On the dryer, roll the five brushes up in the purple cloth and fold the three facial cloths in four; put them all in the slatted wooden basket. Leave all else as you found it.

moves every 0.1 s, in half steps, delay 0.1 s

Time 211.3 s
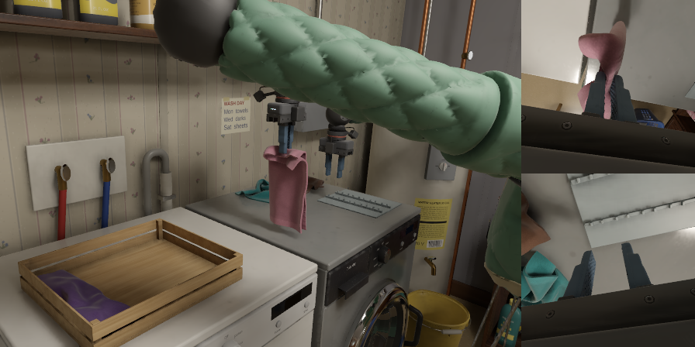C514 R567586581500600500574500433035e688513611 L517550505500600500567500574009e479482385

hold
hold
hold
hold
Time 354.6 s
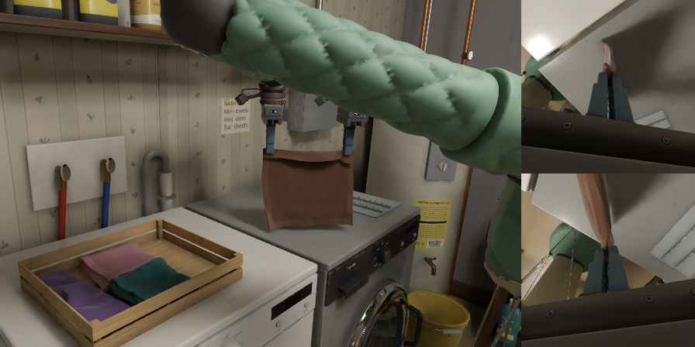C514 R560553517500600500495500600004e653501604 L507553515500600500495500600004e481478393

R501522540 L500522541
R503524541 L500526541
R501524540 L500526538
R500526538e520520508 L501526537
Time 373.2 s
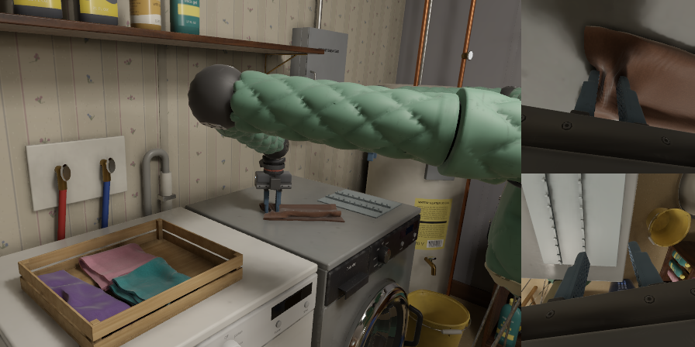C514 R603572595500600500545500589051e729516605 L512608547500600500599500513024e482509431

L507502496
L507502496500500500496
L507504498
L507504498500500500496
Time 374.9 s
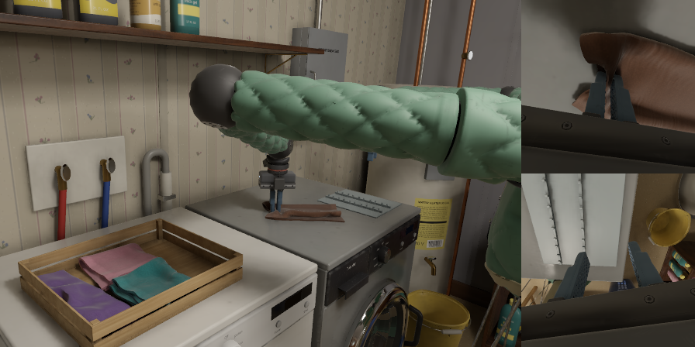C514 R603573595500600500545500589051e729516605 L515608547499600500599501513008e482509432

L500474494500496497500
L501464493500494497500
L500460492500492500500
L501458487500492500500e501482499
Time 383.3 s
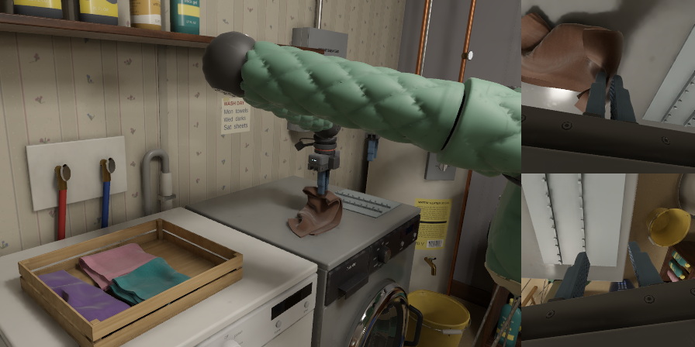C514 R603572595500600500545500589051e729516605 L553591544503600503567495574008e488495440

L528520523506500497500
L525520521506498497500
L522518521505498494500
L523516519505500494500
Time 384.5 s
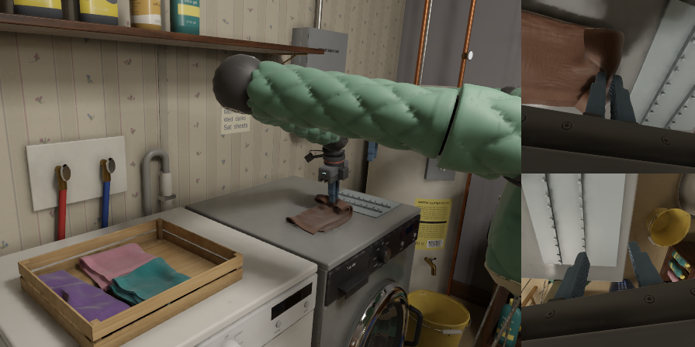C514 R603572595500600500545500589051e729516605 L563600555510599511566486573008e490504450

L494486489499500501500e504496507
L488474481496500504500e503482500
L482468475495500506500
L482472472493500504500
L478476471493500504500
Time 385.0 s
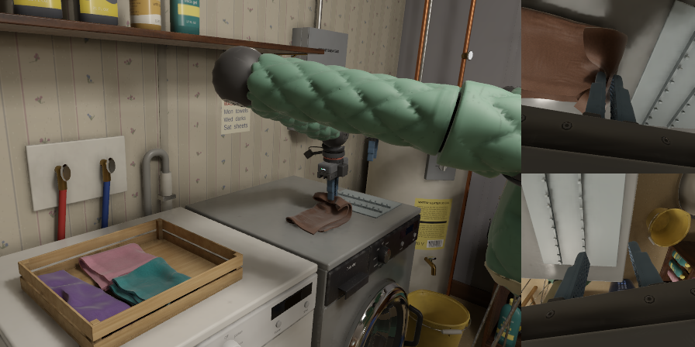C514 R603573595500600500545500589051e729516605 L560596551506600508567490574008e490499447

L476480470495500506500
L474484467493500507500
L472484463490500507500e500484492
L469488460490500507500e500484492
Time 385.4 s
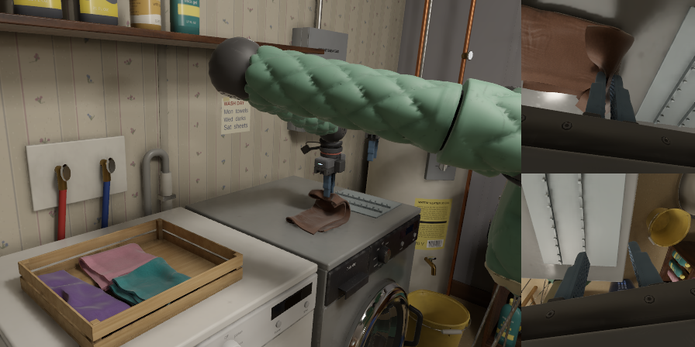C514 R603572595500600500545500589051e729516605 L555592545502600503567496574008e489494443

L468490458492500509500
L466492460492500509500
L469494463492500509500
L474498470492500506500
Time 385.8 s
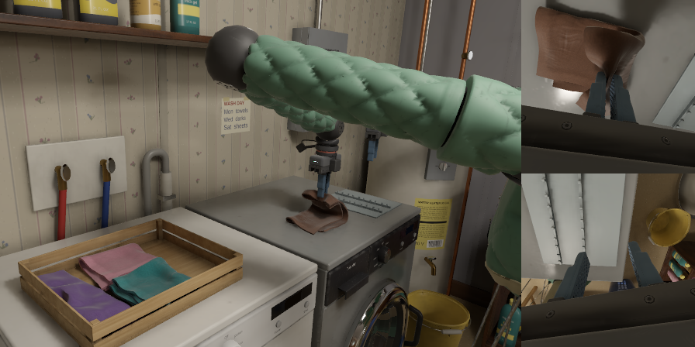C514 R603572595500600500545500589051e729516605 L549591538497600497567505574008e488491438

L478504474492500506500
L479512475493500507500
L484516476493500507500
L484518479e502508507
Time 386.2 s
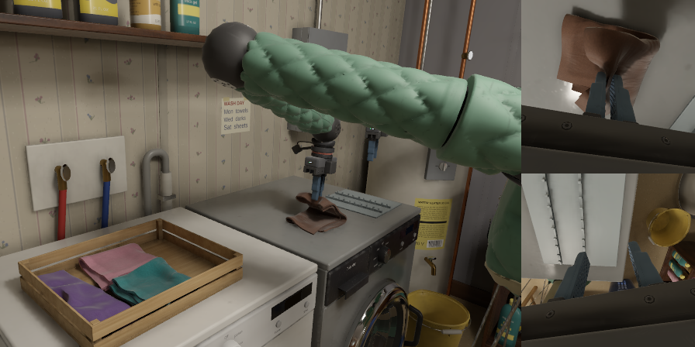C514 R603572595500600500545500589051e729516605 L544593533492599492567511574008e487491437

L485520481497500503500
L487518482
L490518482499500501500
L490520485
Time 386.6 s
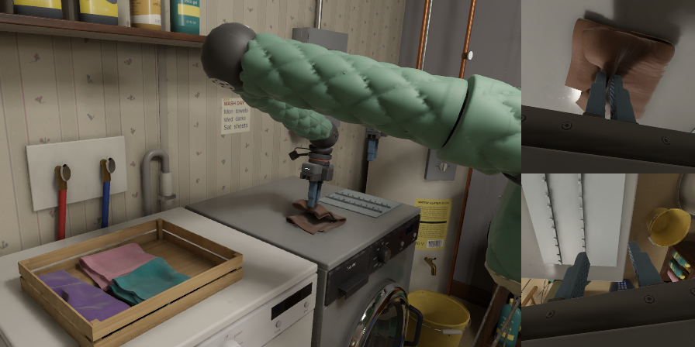C514 R603572595500600500545500589051e729516605 L541597529491599490567514573008e486492435

L491520489500500500500
L494518492501500499500
L496516493503500497500
L497516494507500496500
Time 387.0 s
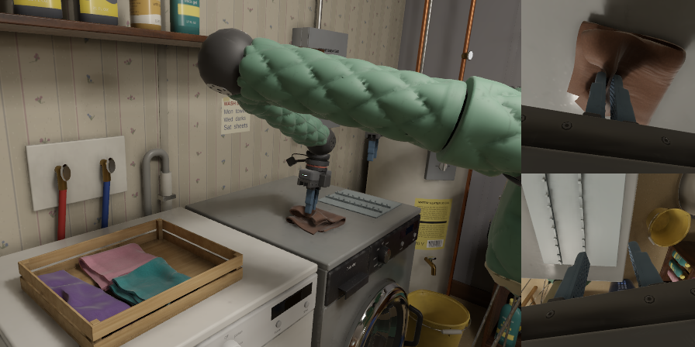C514 R603572595500600500545500589051e729516605 L540602528491599490567513573008e485495434

L498512496510500493500
L500506497
hold
hold
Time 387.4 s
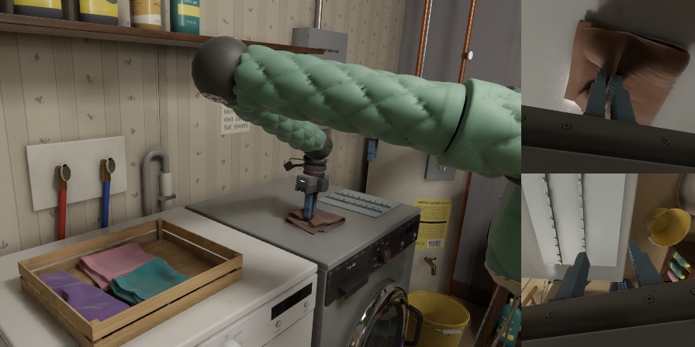C514 R603572595500600500545500589051e730516605 L539604527495600495567507574008e483497431

hold
hold
L501500493501500499500
L504502490503500497500
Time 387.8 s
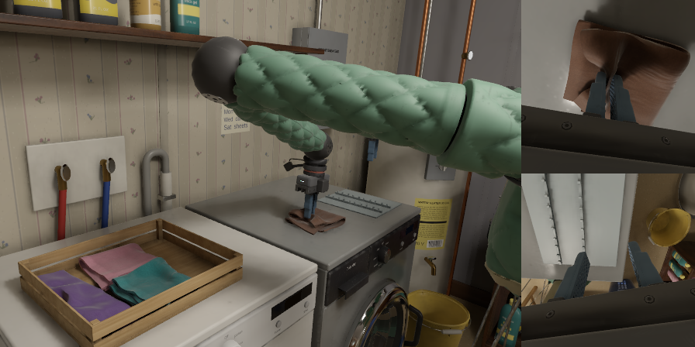C514 R603573595500600500545500589051e729516605 L539604527495600494567508574008e483498430

L504502490503500497500
L504500493503500497504
L501500493504500498500
L498500493504500498512
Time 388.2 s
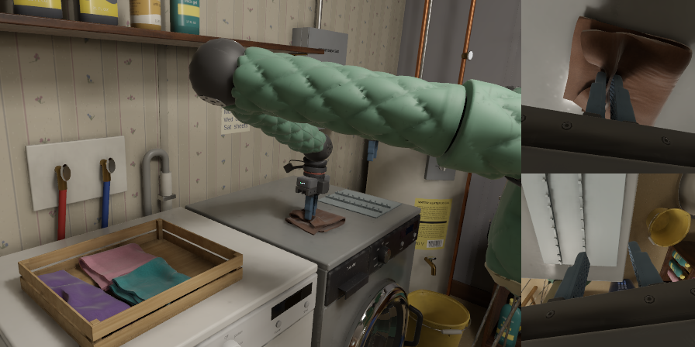C514 R603572595500600500545500589051e729516605 L540605526497600496567505574009e482499428

L497500492
L496500493501500499508
L496500493503500497500e499506499
L494498492503500497506
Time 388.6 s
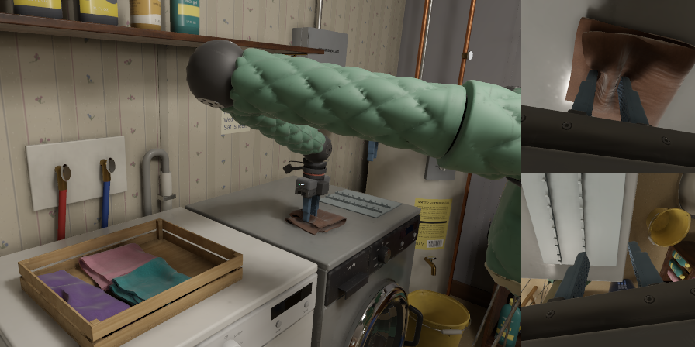C514 R603572595500600500545500589051e729516605 L539605525498600498567503574028e481499426

L493498490
L495500490501500499509
L495500490
L495498490503500497505
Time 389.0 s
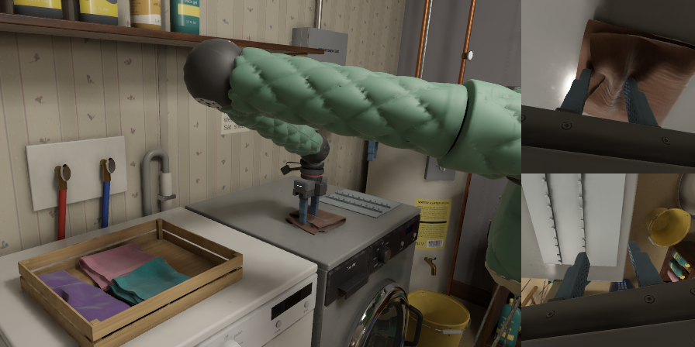C514 R603572595500600500545500589051e729516605 L538606524499600499567501574043e481499424

L494498492
L494498492
L496496493
L498494493
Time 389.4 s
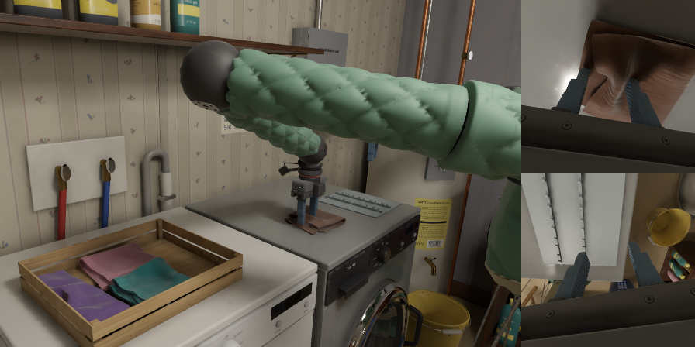C514 R603572595500600500545500589051e730516605 L537606523501600500567499574048e480500421

hold
L500496497
hold
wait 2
L501486499
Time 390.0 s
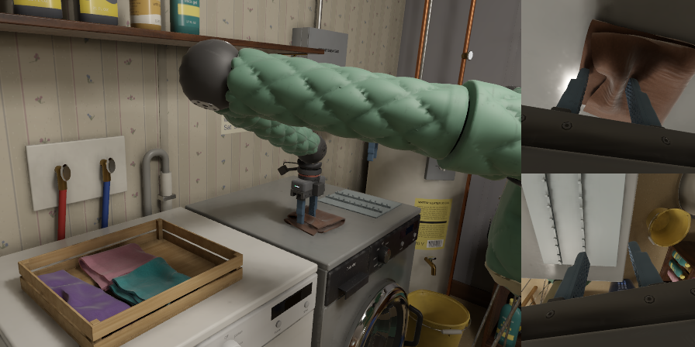C514 R603572595500600500545500589051e730516605 L537605522500600500567500574048e480500421

L501474499
L503470500
L504474501
L509476505
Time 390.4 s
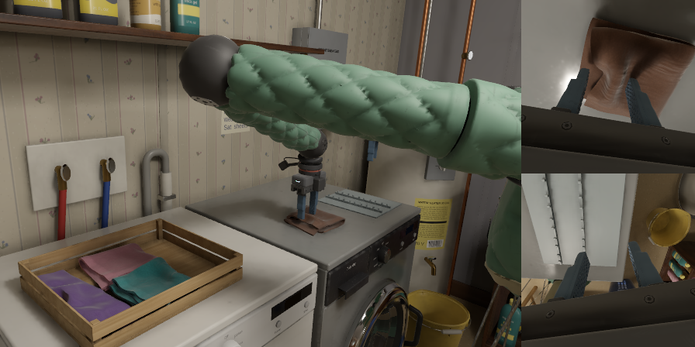C514 R603572595500600500545500589051e730516605 L537600523500600500567500574048e480497420

L512478511
L517482516e511494532
L520484522
L523486525
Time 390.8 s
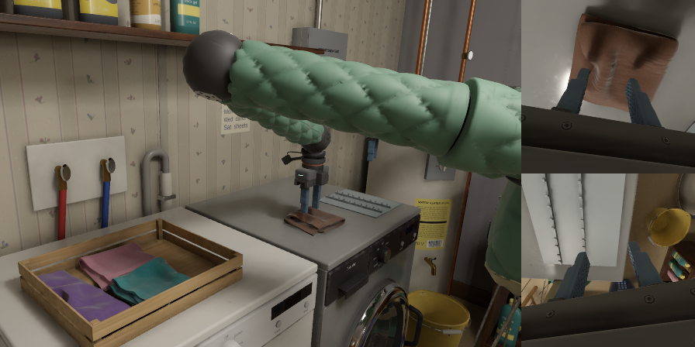C514 R603573595500600500545500589051e730516605 L540597527500600500567500574048e482495424

L525490526
L523498525
L523502525
L523508525
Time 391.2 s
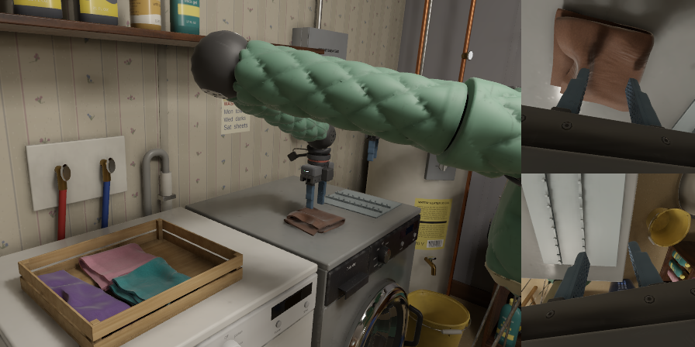C514 R603572595500600500545500589051e729516605 L545597532500600500567500574048e484496431

L522510523e514512543
L515508514
hold
hold
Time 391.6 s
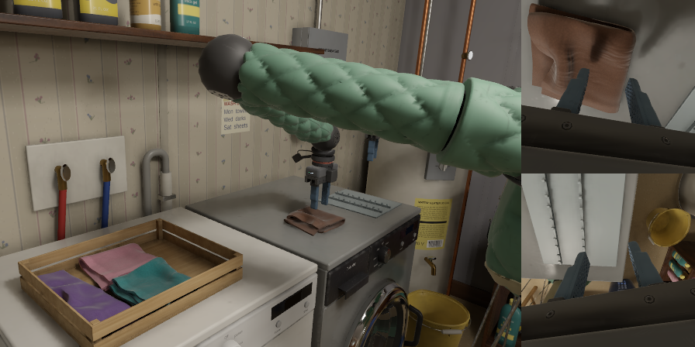C514 R603573595500600500545500589051e729516605 L548599536500600500567500574048e486496436

L501496496
hold
hold
hold
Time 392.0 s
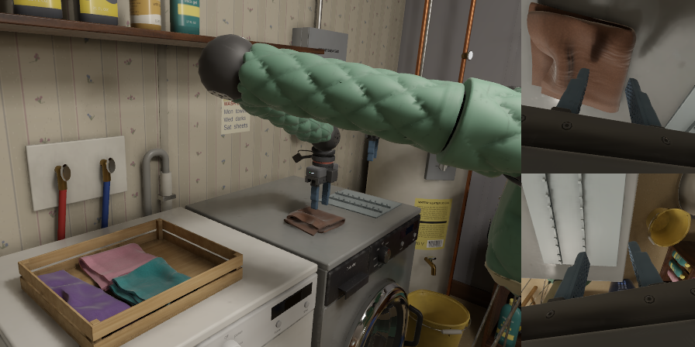C514 R603572595500600500545500589051e729516605 L549598536500600500567500574048e486496436

L501498499
hold
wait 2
L501510496501498501500
L501522496501496501500
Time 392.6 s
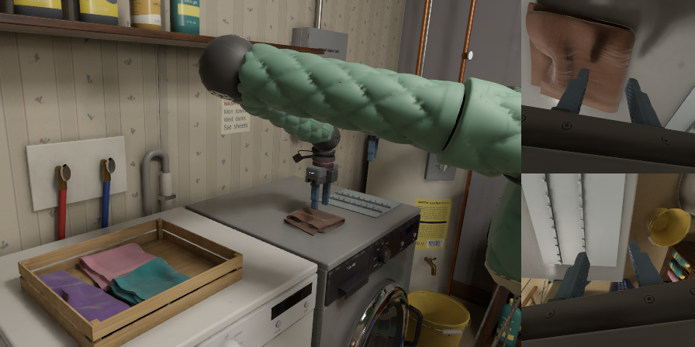C514 R603572595500600500545500589051e729516605 L549599536500600500567500574048e486496436

L501528496500494500500
L498526496
L500516494500498500500
L501504496
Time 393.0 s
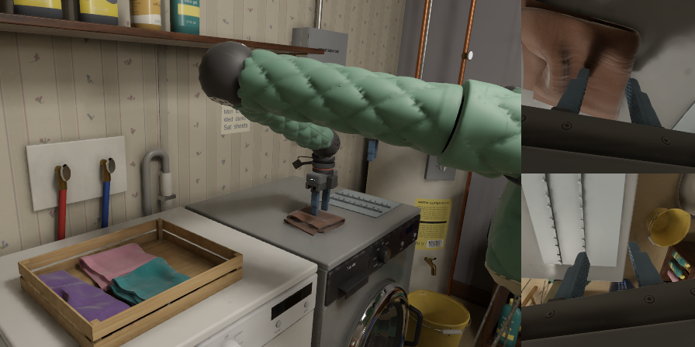C514 R603573595500600500545500589051e729516605 L549604536500600500565500576048e485500437

L503498497501498501497
hold
L500498497500500500500
hold
